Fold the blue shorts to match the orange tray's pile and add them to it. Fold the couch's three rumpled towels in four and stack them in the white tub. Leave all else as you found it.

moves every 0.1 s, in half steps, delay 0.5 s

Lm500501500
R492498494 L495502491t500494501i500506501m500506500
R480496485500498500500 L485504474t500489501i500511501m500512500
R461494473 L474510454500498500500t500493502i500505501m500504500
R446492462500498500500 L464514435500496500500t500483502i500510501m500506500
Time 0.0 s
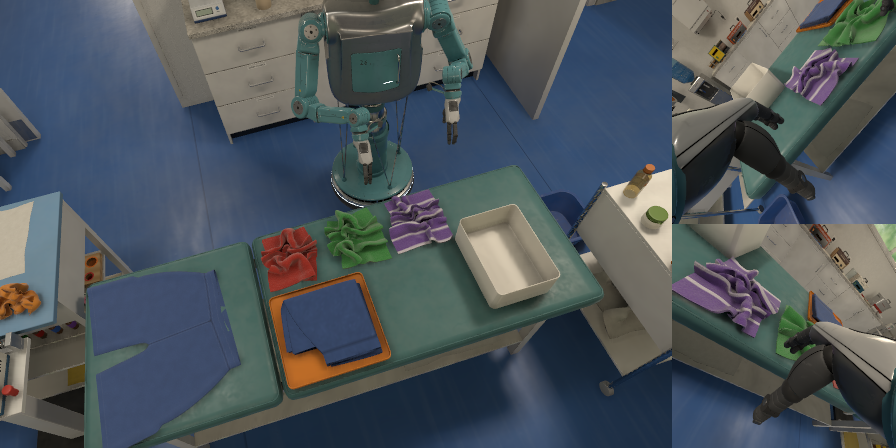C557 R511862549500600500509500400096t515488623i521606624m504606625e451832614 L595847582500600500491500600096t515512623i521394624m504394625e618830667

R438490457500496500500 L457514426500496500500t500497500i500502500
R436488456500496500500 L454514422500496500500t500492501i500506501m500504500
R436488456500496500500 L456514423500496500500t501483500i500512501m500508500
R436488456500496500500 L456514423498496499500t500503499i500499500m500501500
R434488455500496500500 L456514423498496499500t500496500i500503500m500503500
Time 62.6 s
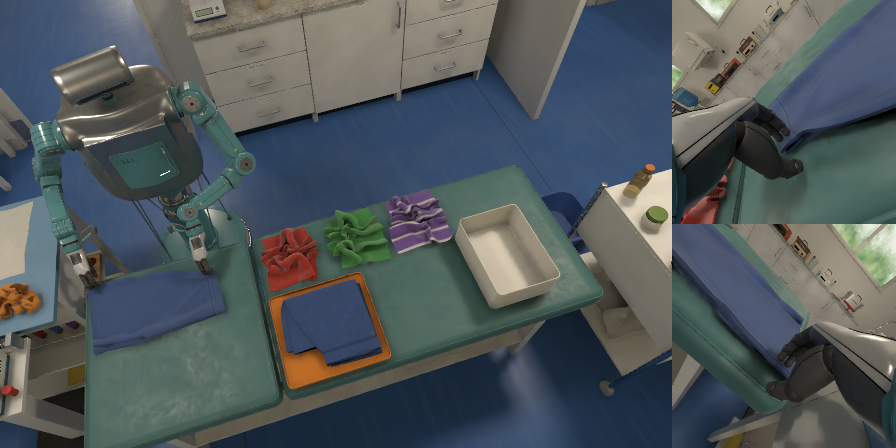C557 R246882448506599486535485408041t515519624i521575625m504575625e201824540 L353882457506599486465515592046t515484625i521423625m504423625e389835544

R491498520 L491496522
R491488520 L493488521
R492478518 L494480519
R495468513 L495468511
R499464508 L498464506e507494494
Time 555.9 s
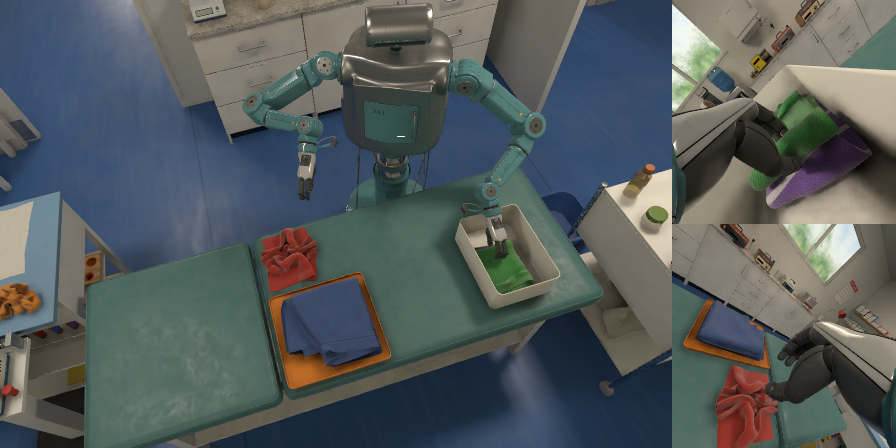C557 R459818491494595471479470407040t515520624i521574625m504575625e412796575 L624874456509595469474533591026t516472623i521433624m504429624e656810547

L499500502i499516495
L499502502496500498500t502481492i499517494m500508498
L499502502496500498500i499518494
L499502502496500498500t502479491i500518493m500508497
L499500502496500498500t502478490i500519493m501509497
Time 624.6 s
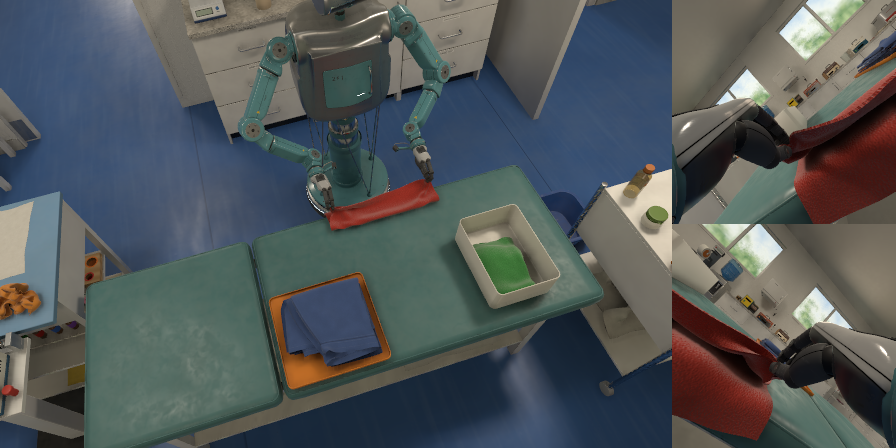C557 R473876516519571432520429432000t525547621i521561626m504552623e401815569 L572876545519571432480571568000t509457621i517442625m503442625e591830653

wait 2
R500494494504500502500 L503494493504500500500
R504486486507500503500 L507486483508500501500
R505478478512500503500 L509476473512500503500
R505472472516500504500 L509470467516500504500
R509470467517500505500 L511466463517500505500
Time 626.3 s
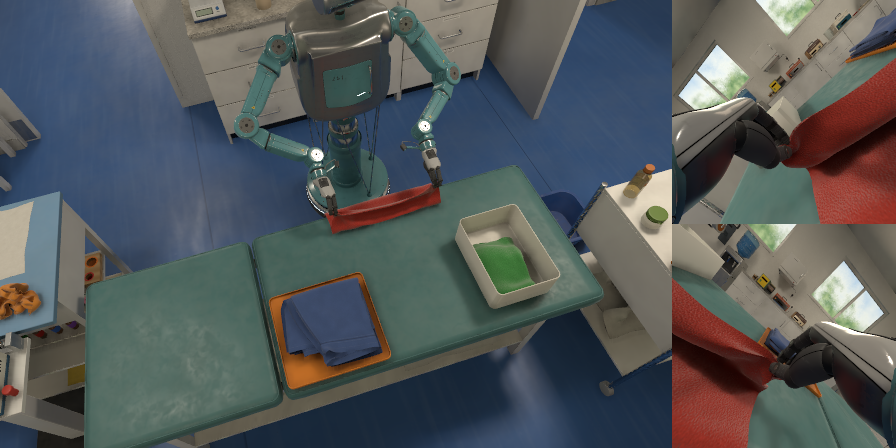C557 R477865501513587453524452416000t525546621i521561626m504551623e401802559 L577864528514588454476548584000t510457622i517442625m503442625e598822635

R511484459512500503500 L514484456511500505500
R511484457512500503500 L512486455511500505500
R512486455509500504500e532474476 L513486453510500502500
R513488458509500504500 L513488453510500502500
R511490457509500504500 L515490454509500504500
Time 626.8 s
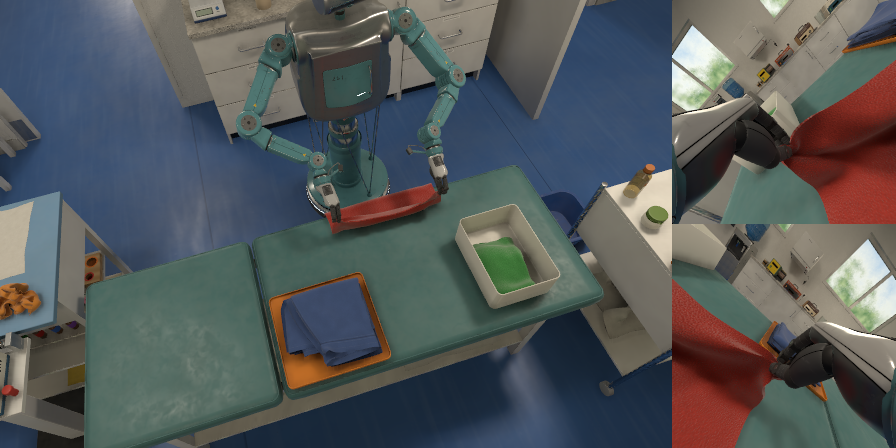C557 R480861491510593465526463411000t525546622i521561626m504551623e405797554 L580860517511593465474536590000t510457622i517442625m504442625e599817624

R513492460510500502500 L513492453507500503500
R512496462508500501500 L512498455508500501500
R510498465506500502500 L512500462506500500500
R507498468504500502500 L511498468504500502500
R506496476 L508498475502500501500
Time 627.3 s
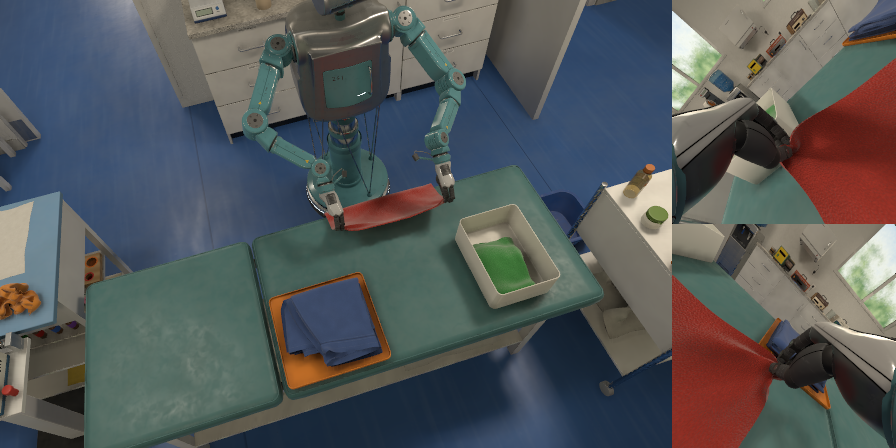C557 R483858479507597475527474407000t525546622i521560626m504551623e414790548 L584857504507597475473526593000t510457622i517443625m504443625e596810609

R504496484502500501500 L506498481i503520491
L502500490
R501500498
hold
L500500500
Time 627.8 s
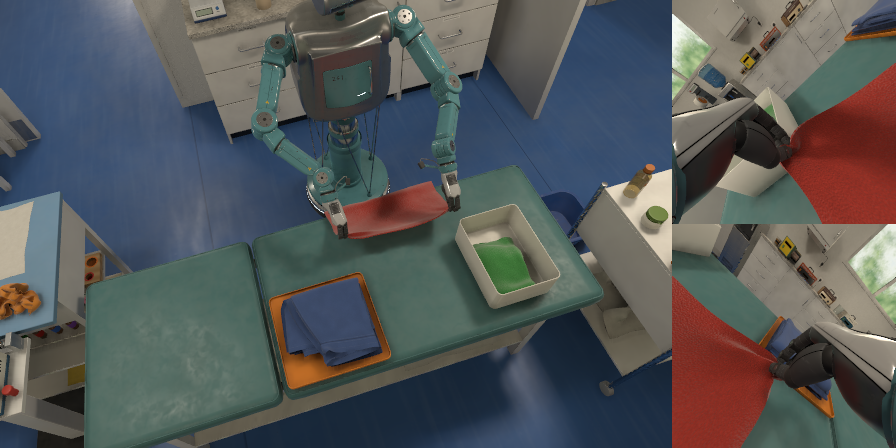C557 R486857471506598480527479406000t525546622i521560626m504551623e423788545 L587857495506598480473520594000t510457622i517443625m504443625e590805599

hold
hold
R500500500
hold
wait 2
R499508502498502499500 L498510504
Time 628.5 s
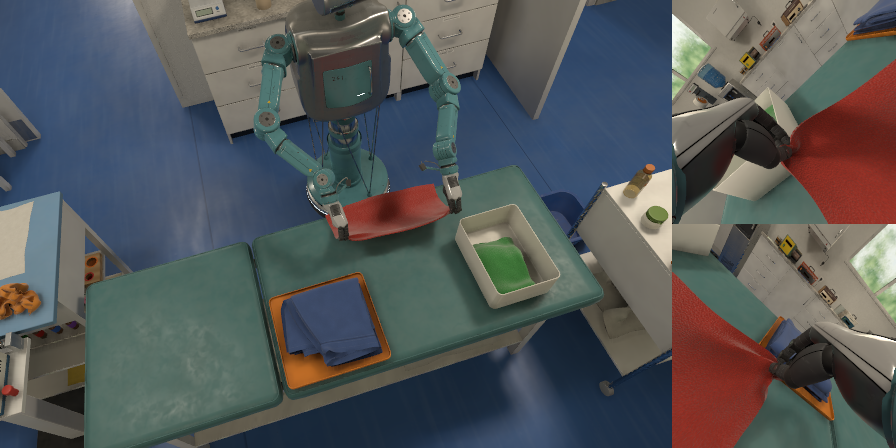C557 R486857470505598481527480406000t525546622i521560626m504551623e424788545 L587857494506598480473521594000t510457622i517443625m504443625e588805598

R500518506 L499520508498500499500
R497528512496500498500 L496528514496500498500e505512515
R496532516494500498500 L496530520494500500500
R493530521493500497500 L494528526494500500500
R494524524493500497500 L493522527494498500500
R493514527491500496500e476514510 L489514530493498497500
R489510530490500498500 L490510535491500496500
R490508535490500498500 L488506538490500498500
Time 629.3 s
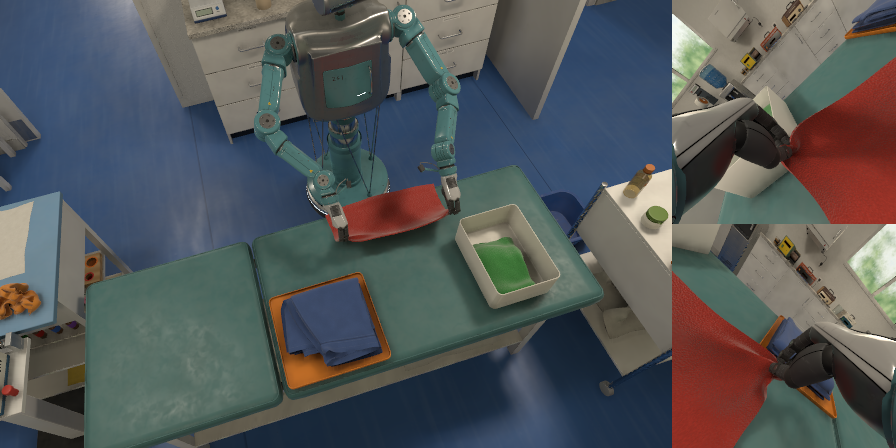C557 R486861471506597478527478406000t525546622i521560626m504551623e424791546 L586861496507597479473523594000t510457622i517443625m504443625e589806599

R490506535491500496500 L489506541490500498500
R489506537489500495500 L487506540488500497500
R489508537488500497500 L487504540488500497500
R489508537488500497500 L487506540489500495500
R489506537488500497500 L488506538487500495500
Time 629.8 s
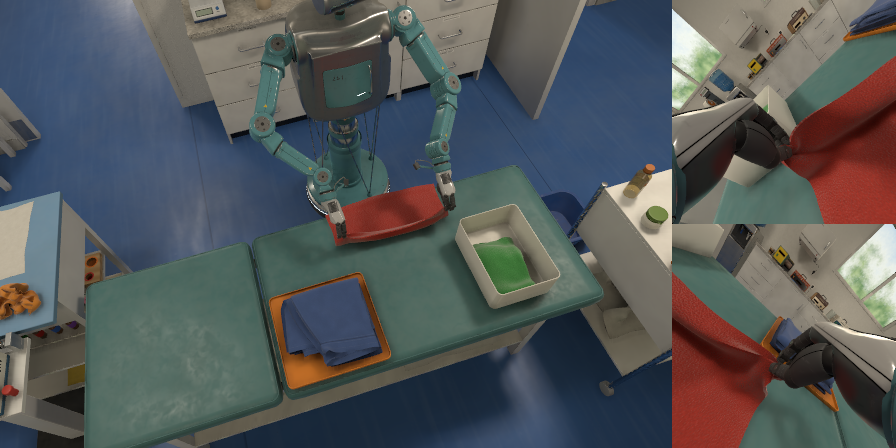C557 R484866479508595470526469409000t525546622i521561626m504551623e416797550 L584865505509595471473531591000t510457622i517443625m504443625e593814611

R489506537486500496500 L490508539486500496500e506518544
R490508535487500495500 L488508538486500496500
R492510536487500495500e484516517 L488508538486500496500
R492508536486500496500 L488508538486500496500
R489510537486500496500 L488510538486500496500
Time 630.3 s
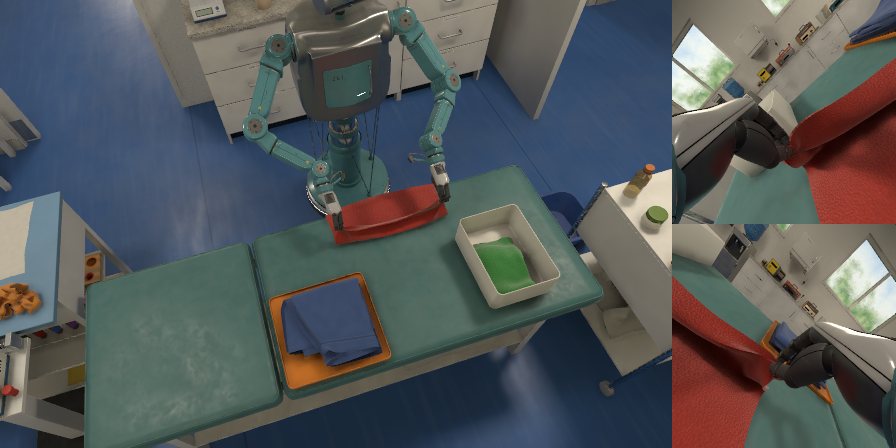C557 R481867488511591460525459412000t525546621i521561626m504551623e409802556 L581867515512591461474541587000t510457622i517442625m504443625e595821623

R490510535486500496500 L488510538487500495500
R490512535486500496500 L489512537487500495500
R490512535486500496500i498474489 L489512537486500496500
R490516535486500496500 L489516537486500496500
R491516533486500496500 L489516537486500496500
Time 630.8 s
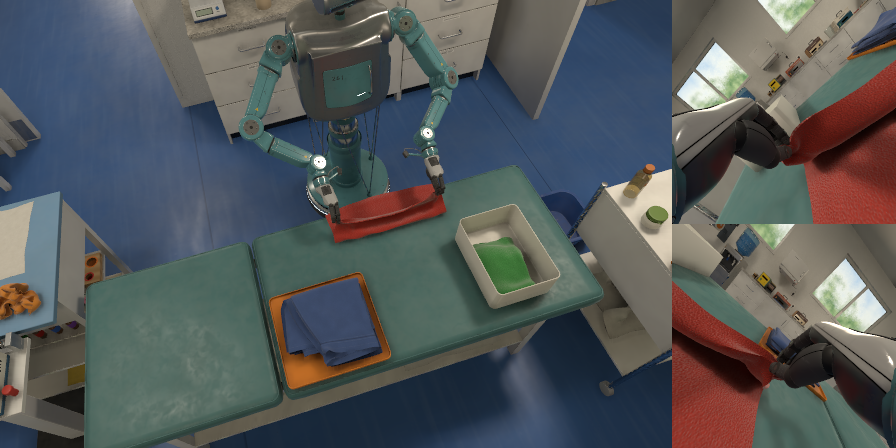C557 R479869497515585449523447418000t525546621i521561626m504551623e404807561 L578868525515585449476553582000t510457622i517442625m504442625e594826635

R491518533486500496500e500518515 L488518534486500496500
R491518533486500496500t493523488e503516514 L491518533486500496500
R492518529488500497500 L491518531489500495500
R494516524491500496500 L493516527491500496500
R495512517493500497500 L494514519493500497500
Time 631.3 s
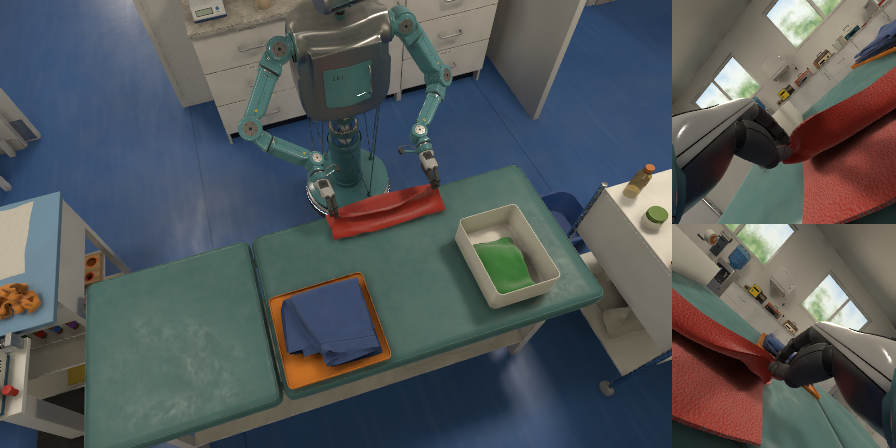C557 R476872506517578439521437425000t527546621i524561627m504549622e401812567 L575872534518578440478563575000t510457622i517442625m504442625e590830646

R497508512494500500500 L495510513494500500500
R497504507
hold
L500500500
hold
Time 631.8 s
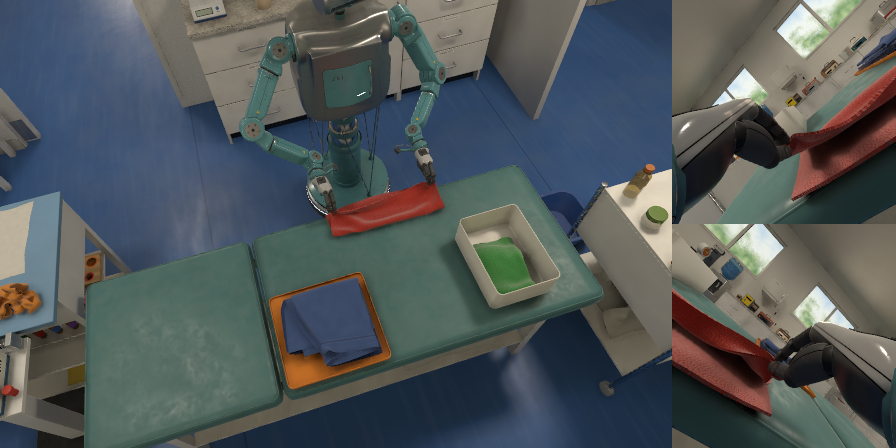C557 R474876513520571432519429432000t527546621i524561627m504549622e402816570 L573876541520571433480570568000t510457622i517442625m503442625e586832653

hold
hold
hold
hold
hold
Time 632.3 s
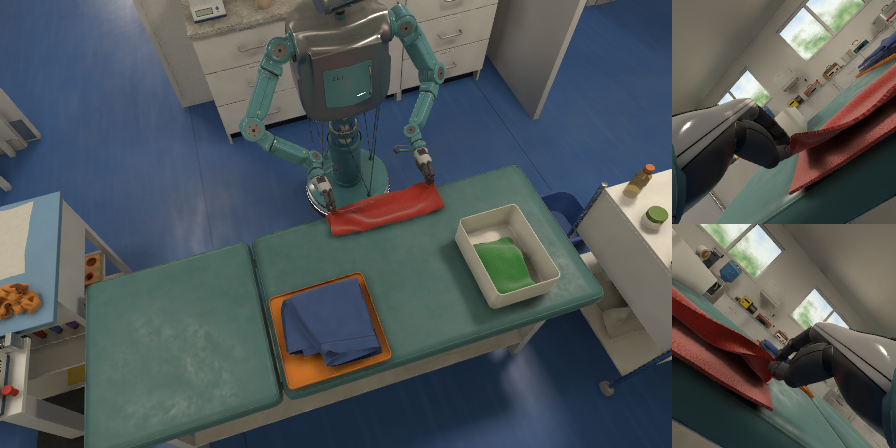C557 R474876514520570431519428433000t527546621i524561627m504549622e402817571 L573876542520570431480571567000t510457622i517442625m503442625e586833653

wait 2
R498502504498500499500 L500502504498500499500
R497506507496500498500 L499506508496500498500
R496510514496500498500 L498510514496500498500
R495510517494500498500 L498512516494500498500
R492510518494500498500 L497512518493500497500
R494512519494500498500 L496512516493500497500
R495512517494500498500i495473488 L496512514
R496512514494500500500 L497512512496500498500
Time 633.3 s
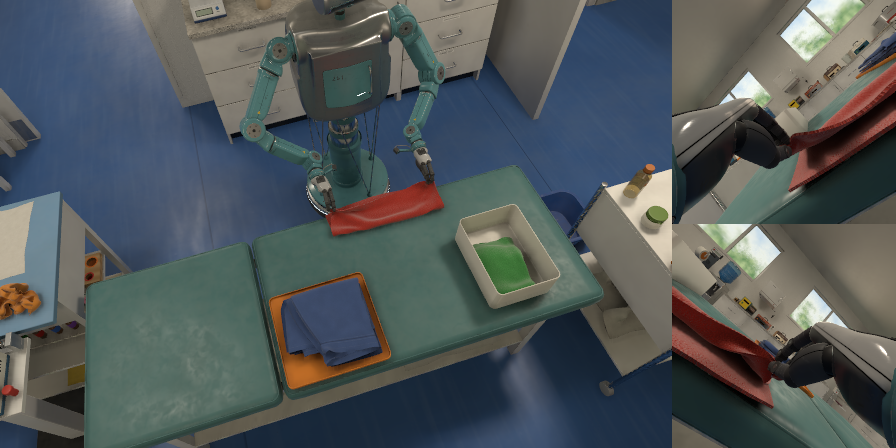C557 R474877515520568430519427434000t527546621i524561627m504549622e402818572 L572877544520569430481573566000t510457622i517442625m503442625e586833654

R496508509 L496508509
R498506506498502499500 L498506506498500499500
hold
R500502500
L500500500
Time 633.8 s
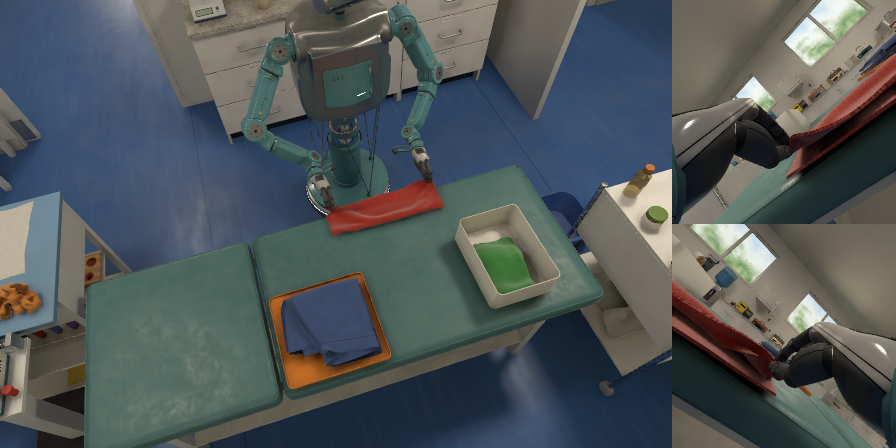C557 R472880519521564426518423438000t526547621i522561627m504549622e403821575 L572880547521565427482576562000t510457622i517442625m503442625e585833656

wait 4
R498504504506498502500 L498506504504500502500
R499508508509498504500t493516493i498478491m501499500 L498510506507500503500t508482492i503517493m501508496
R497506507504498502500t491501499i499489496m500506502 L498508506504500502500t506496499i503508497m501503499
R497502507496500498500t490491502i500496498m500509503 L500502504496500500500t505508502i502499500m501498500
R498500506493500497500t490484502i501501498m500513503 L500498506492500499500t504512502i502495500m500496500
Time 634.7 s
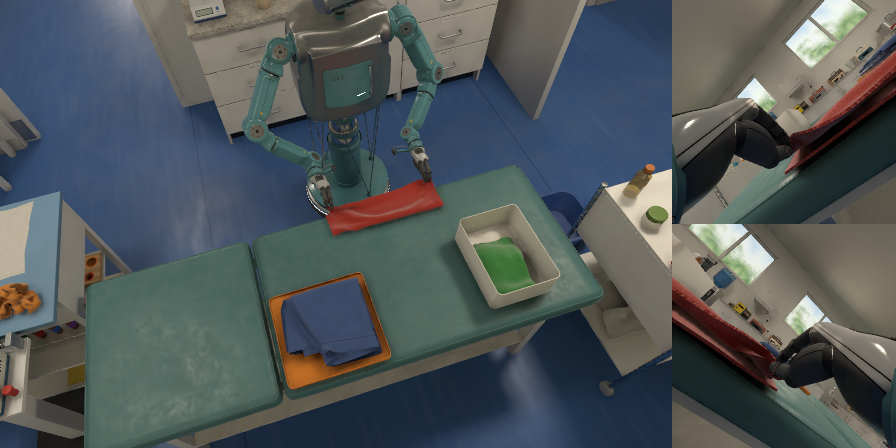C557 R472881520521564426517423439000t525547621i522561627m504549622e403821575 L571881548522564426483577562000t510457622i517442625m503442625e584833656

R500498506492500499500t489488502i500498498m500509502 L498496506493500497500t504510503i502496501m500497500
R498498506t493487501i500504499m500511501 L498496506496500498500t502510501i502494500m500495500
R498496506500500500500t498495500i500503500m500504500 L498498506t500504500i500497500m500497500
R498496506t501496500i500505500m500504500 L497498507t500504500i500496500m500496500
R499498508t503499500i500504501 L497496507502500501500t500501500
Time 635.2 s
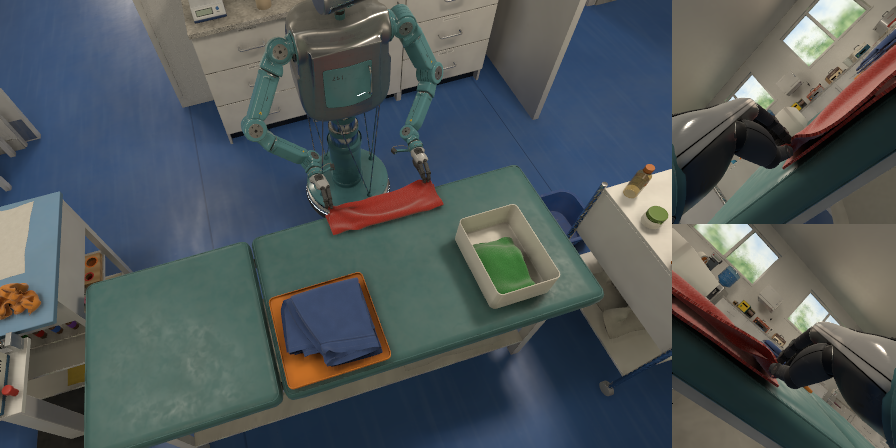C557 R471882522521565427518424437002t521540623i521561626m504555624e403822576 L571882549521565427482576562004t513461623i520442625m504441625e584833657

R499498508t502498500i500504500m500502500 L499496508t500503500i500497500m500497500
R499496508502500501500t501498500i500504500m500502500 L499498508
R496496509t500497500i500503500m500503500 L496498509t500503500i500497500m500497500
R495496511t500497500i500503500m500503500e495496496 L495496511
R496494514 L496494514t500503500i500497500m500497500
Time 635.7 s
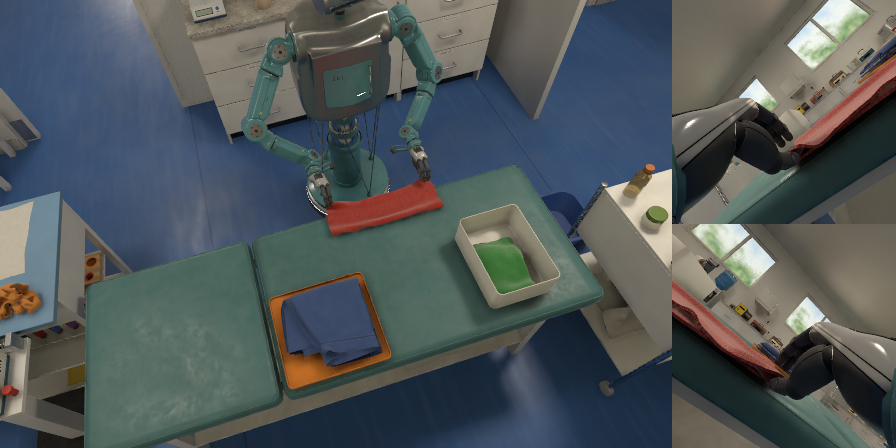C557 R471881523522563426518423439022t514528624i521564625m504566625e402822577 L570881551521563425482578561021t515472624i521435625m504435625e584833658

R497494512t500498500i500502500m500502500 L497494512
R496496514 L497494512i500498500m500498500
R496496514t500498500 L496494514t500502500m500498500
R495492513m500501500 L496492514i500499500
R496488514i500501500 L496490514502500501500i500499500
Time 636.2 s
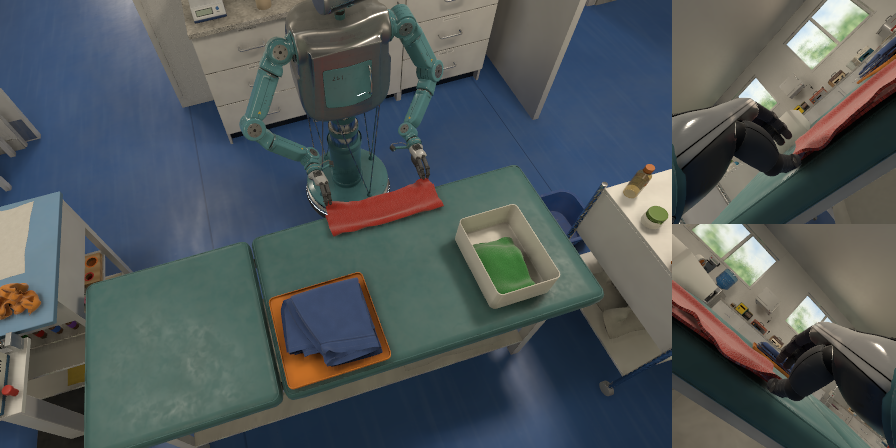C557 R470880526521564426518423439030t515524624i521570625m504570625e400821577 L570880554521564426482577561028t515475624i521431625m504431625e585833661

R496488514502500501500 L496490516t500501500
R496490516i500501500m500501500 L496490516t500501500i500499500m500499500
R494490515 L496488516502500501500
R496488516 L496488514
R496488514502500501500 L495488513
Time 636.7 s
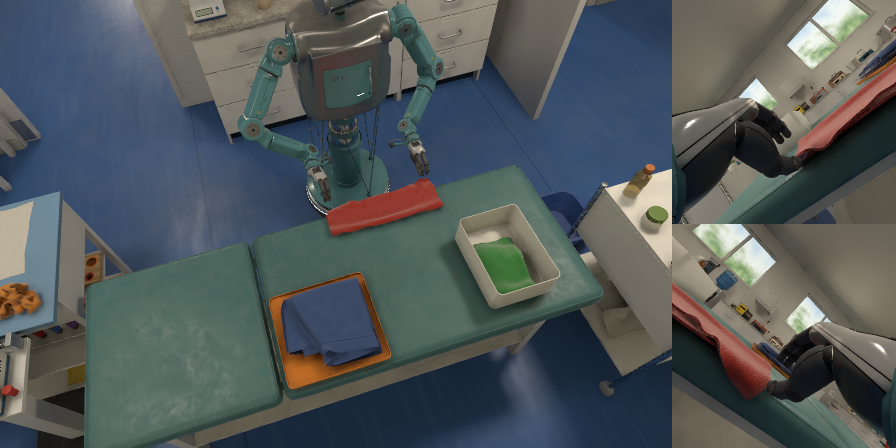C557 R469878530521564426518423438034t515522624i521571625m504571625e398820578 L569879557521564426482577561034t515478624i521429625m504428625e586832664

R496490514 L495490513
L498494510
R498498504
hold
hold
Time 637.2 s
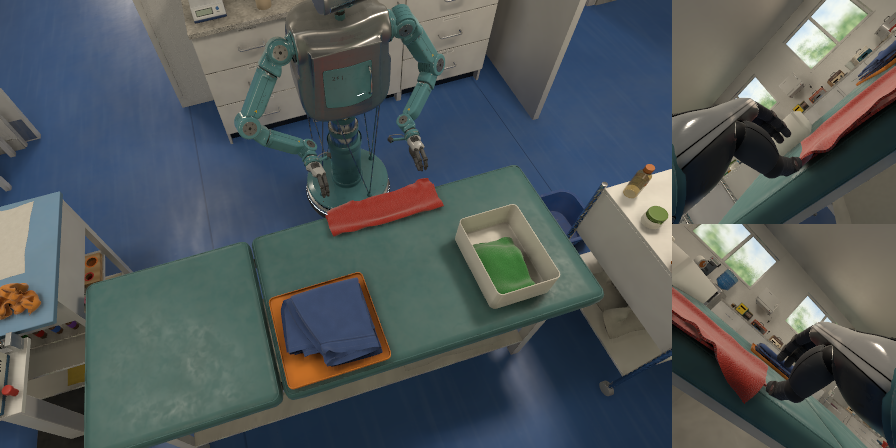C557 R468875534521565427519424438035t515522624i521572625m504572625e395819579 L568875561521565427482576562036t515478624i521428625m504427625e587830668

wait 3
R504492491504500500500t500503500i500497500m500496500 L502494490504500500500t500496500i500504500m500504500e508496492
R508484482508500501500t500504500i500496500m500495500 L504486480508500501500t500495500i500505500m500505500
R512478470512500503500i500496500m500495500 L509478469514500504500i500505500m500505500
R515476463516500504500t500503500i500496500m500495500 L509474463516500504500t500496500i500505500m500505500
R517474459516500504500t500503500i500496500m500495500 L511474457517500505500t500496500i500505500m500505500
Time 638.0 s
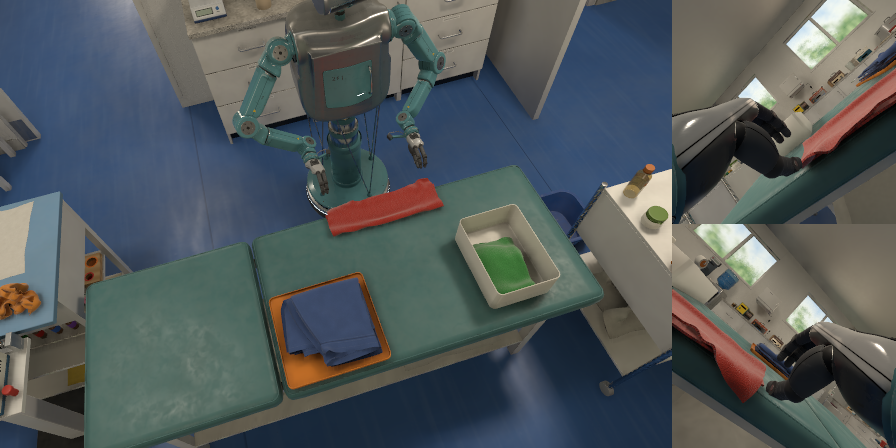C557 R467874535521566427519425437035t515522624i521572625m504573625e394819579 L567874563521565427482576562036t515478624i521428625m504427625e588829669

R517478459516500504500t500503500i500496500m500495500e502474470 L511478457517500505500i500505500m500505500
R515484459517500505500t500503500i500496500m500495500 L511482457517500505500t500496500i500505500m500505500
R515488459517500505500t500503500i500496500m500495500 L511488457517500505500t500496500i500505500m500505500
R517494459517500505500t500504500i500496500m500495500 L512494455517500505500t500496500i500506500m500505500
R520500458519500506500t500504500i500496500m500495500 L513500453519500506500t500496500i500506500m500505500
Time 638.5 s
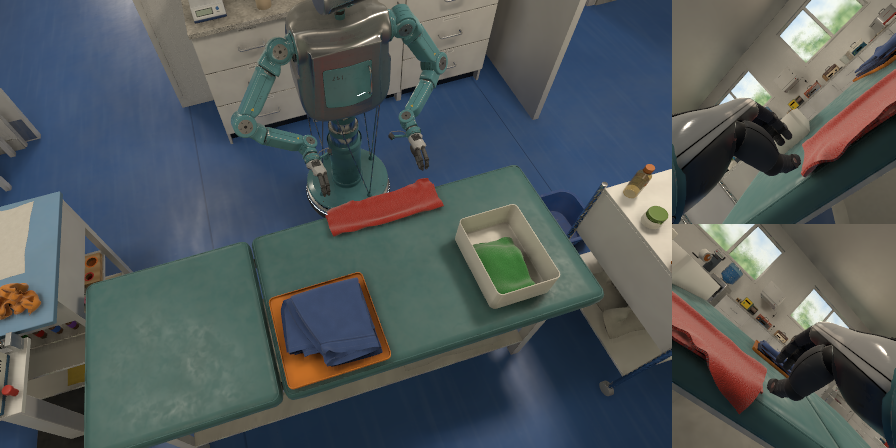C557 R470870529519573434520431430025t515526624i521567625m504566625e393814575 L569870556519573434480569570024t515473624i521434625m504434625e590829664

R521504455519500506500t500504500i500496500m500495500 L512506451519500506500t500496500i500506500m500505500
R519508454520500504500t500504500i500496500m500495500 L513510449519500506500t500496500i500506500m500505500
R519512456520500504500t500504500i500495500m500495500e526484470 L512512451519500506500t500496500m500505500e511488437
R518514458519500506500t500504500i500495500m500496500 L513514453519500506500t500496500m500504500
R515518463519500506500t500504500i500495500 L513518460519500506500t500496500
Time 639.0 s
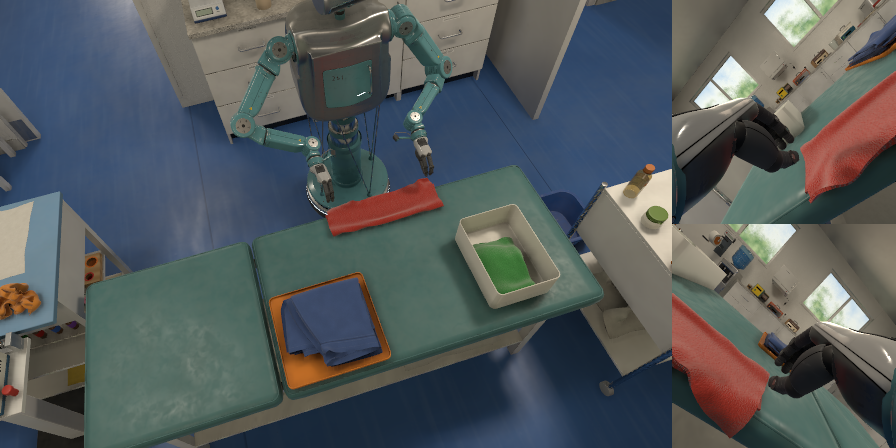C557 R474867518516583446523444420014t515531624i521561625m504558625e396809568 L572867545516583447477556580010t515467624i521442626m504442625e594828652

R511520468519500506500t500504500i500495500 L509520467519500506500t500495500
R508524475517500505500t500504500i500497500 L507524473517500505500t500497499i499503499m500502499
R507530479516500504500t500504500 L507530477516500504500t501488495i499509496m500504497
R506534485514500504500t500502499i500497499m500499499 L504536484514500504500t501487495i499510496m500504498
R504534491512500503500t501512495i499491496m500496497 L502534490511500505500t501493498i499505498m500502500
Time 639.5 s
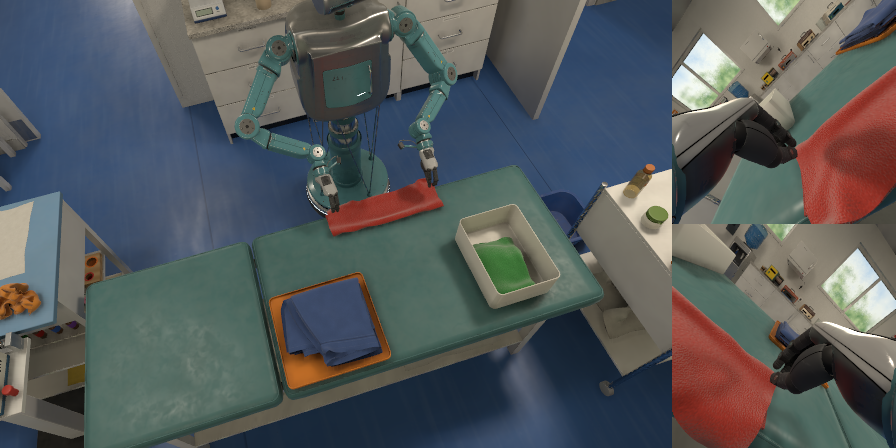C557 R479871507511592462525460412001t515537624i521554625m504551626e403806561 L575871533511592462475540588000t515462624i521449626m504449626e595825637

R502528494507500503500t503522490i498484493m501492496 L502528494509500504500t501498500i499502499m500500501
R502520496506500502500t502516494i498489495m500495498 L502520496
R500512500t501507498i499494498m500499500 L501512498502500501500t501498499i500503499
Rt501500500i500498500m499501501 Lt501492497i500509497m500503499
Ri501498499 Lt503480491i498517493m501507496
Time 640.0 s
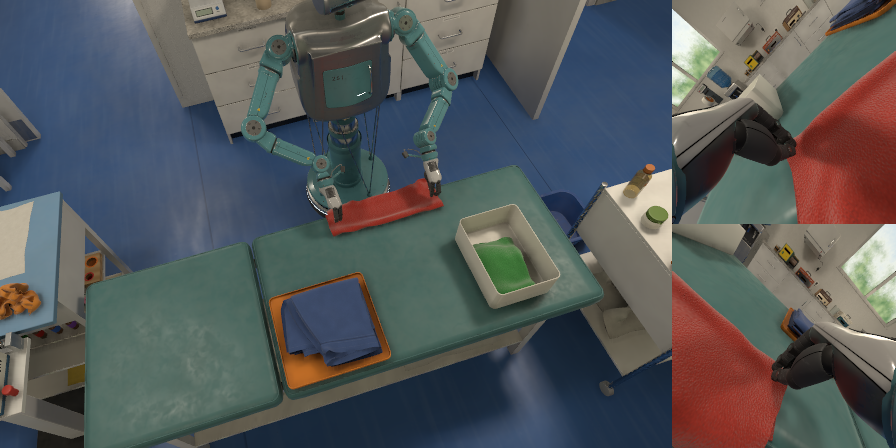C557 R481879502507597476527475407000t515540624i521551626m504550625e409806558 L576879527508597476473525593000t515458623i522450625m504451624e593824628

Ri500498499 Lt504470485i497523488m501510494
Rt500502499
Li495520489
Rt501503499 Li496520489m500509495
R498502499t501503499
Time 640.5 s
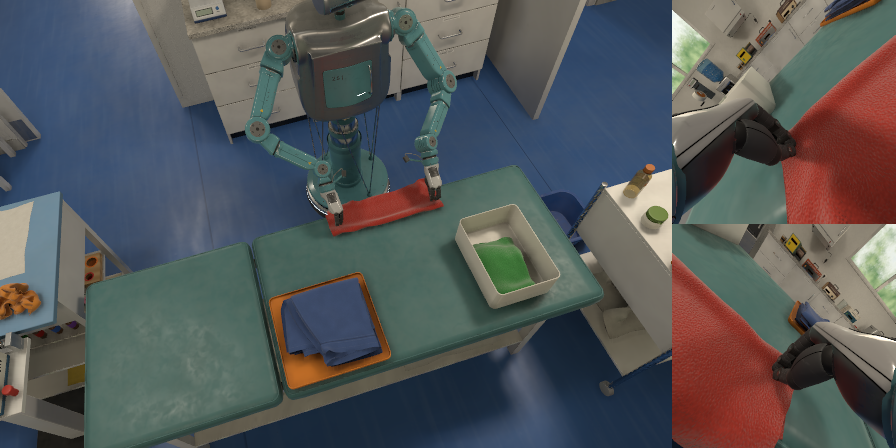C557 R481882502506598479527478406000t515541624i521551626m504549625e411807558 L577883526506598479473522594000t515458624i522450625m504452625e592824626

Ri501501500 L502500501
R498504499
Rt501503499 L500502500
R500502500t502510496i499495498m501496498
R500502500t503522491i498487494m501492496 L500504500
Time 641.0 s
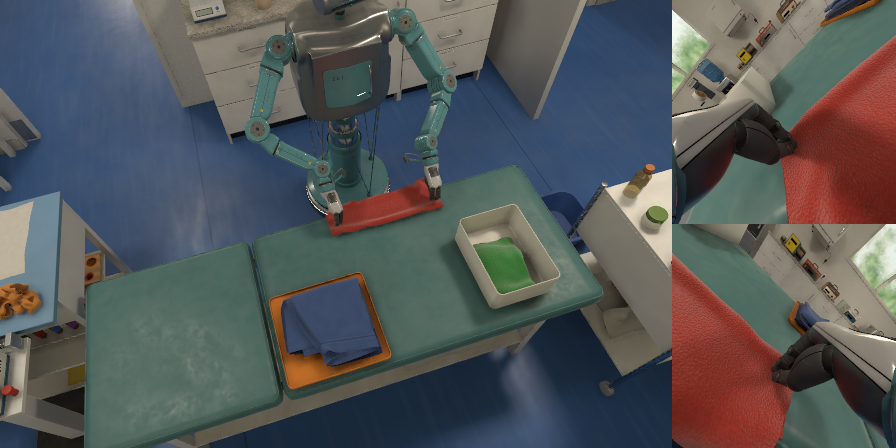C557 R481882502506598479527478406000t514539624i521548625m504549625e410807558 L576883526506598479473522594000t515455623i522452625m507453625e592824626

R500504500t505531485i497482490m501489494
Ri498482490 L500504500
R502502496 L501504498
R503502493i498481490 L502504496
R505500489m499490494 L500502494
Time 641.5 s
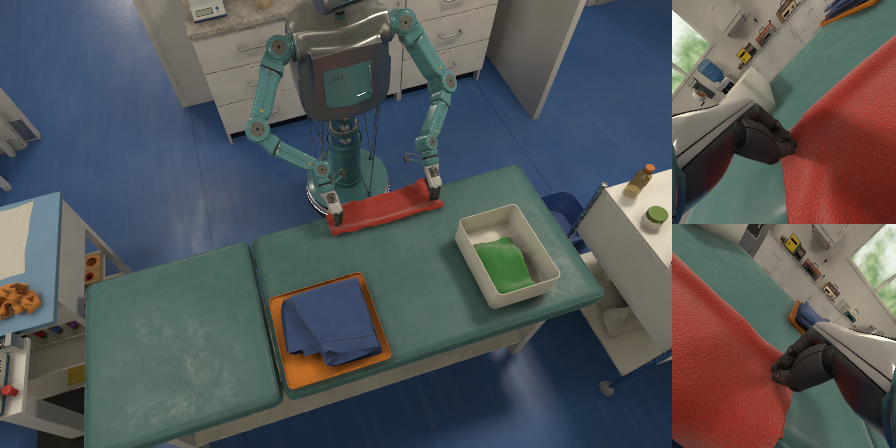C557 R481883501506598479527478406000t514540624i522547625m504549625e410807558 L577883527506598479473522594000t515456623i522451625m507453625e592824627

R505500487 L501502492
R504502484498500499500 L502502490
R504502484 L504500491
R504504484 L504500491
R505502483 L504502491
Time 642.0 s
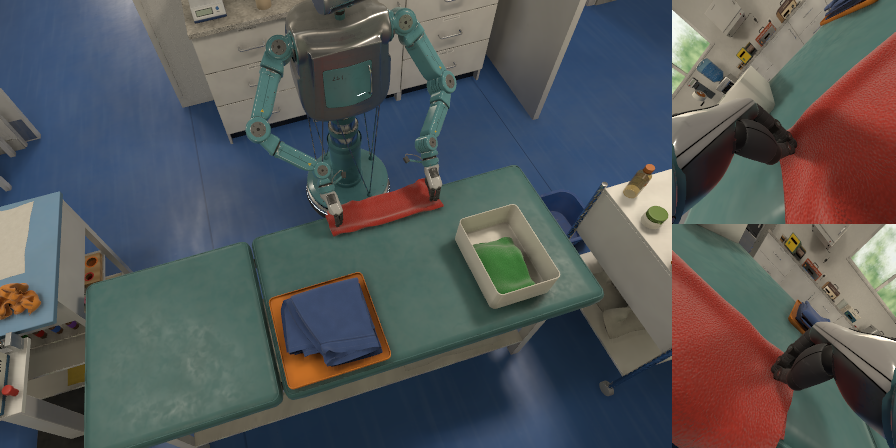C557 R481884501506598479527478406000t513543623i521547624m506548625e411807558 L577884526506598479473522594000t515456623i522452625m507453624e592824626

R505502483 L502504490
R504500484 L501502492
R504502484 L501502492
R504502486 L503502493
R503502488 L503502493
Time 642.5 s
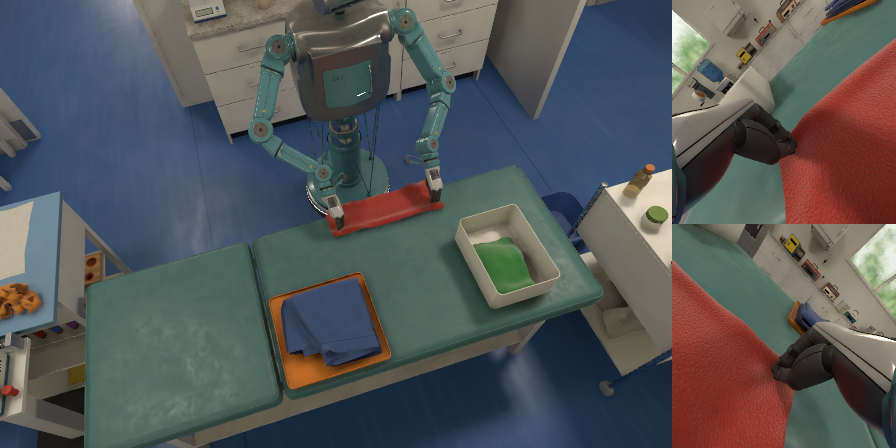C557 R482884497507597479527478406000t513543623i521547625m506548625e414808557 L578884524506598479473522594000t515456623i522452625m507453624e591824624

R502500490 L502502494
hold
R502502496 L501502498
hold
hold
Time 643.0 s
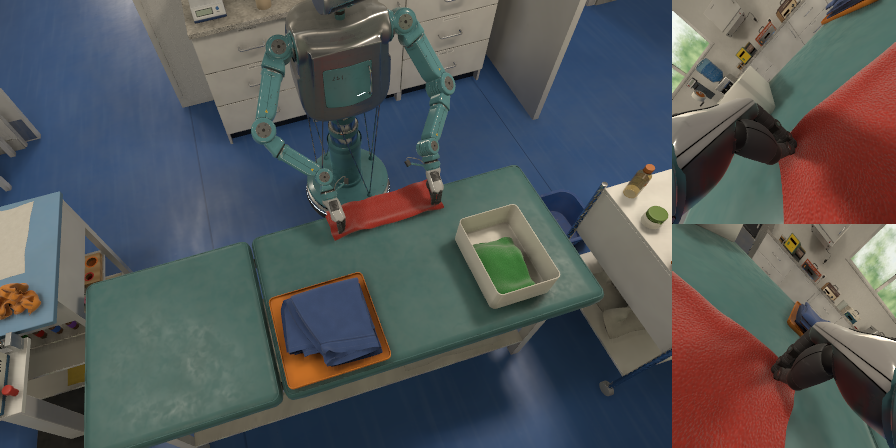C557 R484884493507597479527478406000t513543623i521547625m506548625e417808556 L578884522506598479473522594000t515456623i522452625m507453624e590824622

R500488500 L500488500i496520490
R500472500t505521490i498488494m499494496 L500474500502500501500t502482492i497512495m498503498
R501456503497500501500t502499499i500507500m499510500 L500456500t500513503i500487503m498483503
R501450507496500500500t502479502i500526503m500523501 L499446502502502501500t500537504i503455502m500457504
R502454510494500500500t501475502i500529501m499525502 L499446502503504499500t501543502i502453500m500454502
